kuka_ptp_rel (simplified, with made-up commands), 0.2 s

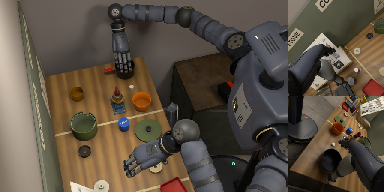R joints 56 63 -48 60 107 -100 -101, 492 -478 87, 0 -2 -100, -10 100 -2, 96, tips 15 -12 123, 24 125 114, 4 125 122, -14 126 113, -28 104 102. L joints 100 52 -69 122 76 -98 66, 480 185 329, 0 0 -100, -100 0 0, 96, tips 15 12 123, 21 -106 124, 4 -106 125, -13 -107 122, -28 -104 102. Torso joints 703. Base. Camera 561 717 1425, -8 -58 -81, -99 12 1

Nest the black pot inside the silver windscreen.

R: PTP_REL {A1 0.08, A2 0.01, A3 -0.10, A4 0.04, A5 -0.28, A6 -0.06, A7 -0.25}
R: SET_thumb({thumb_x 0.0, thumb_y 1.9, thumb_z -0.1})
R: SET_index({index_x 0.0, index_y 1.0, index_z -1.3})
